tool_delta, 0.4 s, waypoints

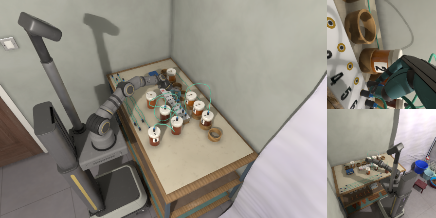R 115 1085 1110, 24 82 -52, 90 1 43, 4, tips 16 26 105, 13 47 106, 6 38 52. Base. Camera 1187, 0 73 68, 100 0 0

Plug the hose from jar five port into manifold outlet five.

R510502514503501498496t499513496i502485495m500500500
